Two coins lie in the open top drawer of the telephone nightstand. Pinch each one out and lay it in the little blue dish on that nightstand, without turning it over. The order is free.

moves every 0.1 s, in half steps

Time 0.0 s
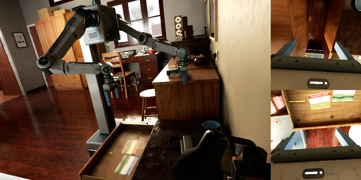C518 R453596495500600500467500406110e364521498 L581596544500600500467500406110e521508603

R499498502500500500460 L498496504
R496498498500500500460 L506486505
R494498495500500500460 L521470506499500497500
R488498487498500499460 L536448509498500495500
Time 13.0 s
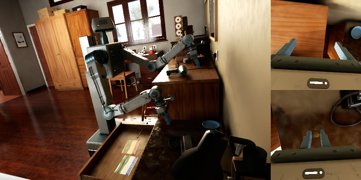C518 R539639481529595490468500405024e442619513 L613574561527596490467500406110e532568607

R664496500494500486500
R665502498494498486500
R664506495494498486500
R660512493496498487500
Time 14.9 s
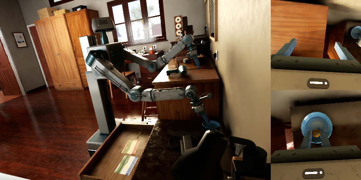C518 R595645478540591486468500405024e489596521 L613574561527596490467500406110e532568607

hold
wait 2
R497508501
R498520499
R498528499
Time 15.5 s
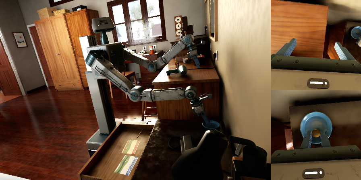C518 R595646478540591486468500405024e489596521 L613574561527596490467500406110e532568607

R498530499
R498524499
R499518502
R499510502
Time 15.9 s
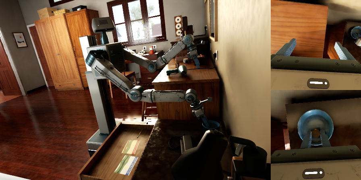C518 R595651477540591486468500405024e489596521 L613574561527596490467500406110e532568607

R499502502498500499510
R499498502498500499506
hold
hold
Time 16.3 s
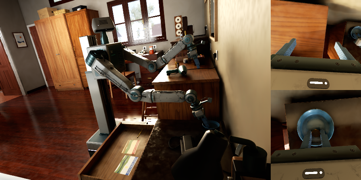C518 R595651477540590486468500405024e489596521 L613574561527596490467500406110e532568607

hold
hold
R497494501
R497480501
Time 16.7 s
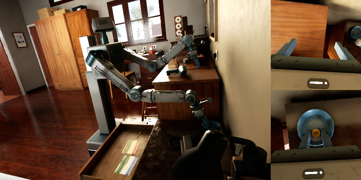C518 R595651477540590486468500405030e489596521 L613574561527596490467500406110e532568607

R496464503
R488456505
R477456511
R453464519502502501500
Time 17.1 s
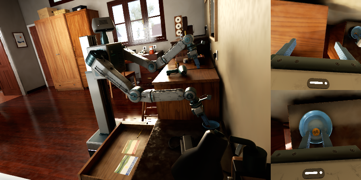C518 R594646478540590486468499405030e488597521 L613574561527596490467500406110e532568607

R429470529502506501510
R400476539503514504500
R376478547503522508500
R359482550504528511500
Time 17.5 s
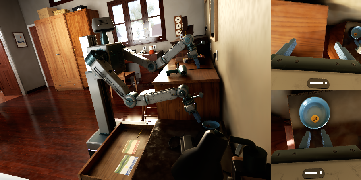C518 R581642482538591485463500407030e477608524 L613574561527596490467500406110e532568607

R351484551505534512500
R345490550507536513500
R343494549509540513500
R342498548509540513500
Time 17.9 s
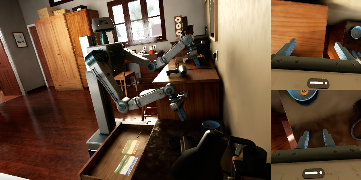C518 R558641490530594482447500415040e462618530 L613574561527596490467500406110e532568607

R342502546511542514500
R341508545511544514500
R341514545512546513500
R341520545513546513500
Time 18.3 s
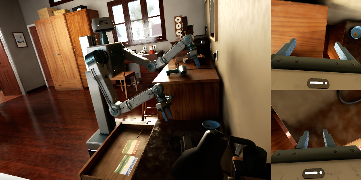C518 R535642497519596482430501429040e445625533 L613574561527596490467500406110e532568607

R342524546514546512500
R346530548514546512500
R347534551514544512500
R351538555515544510500
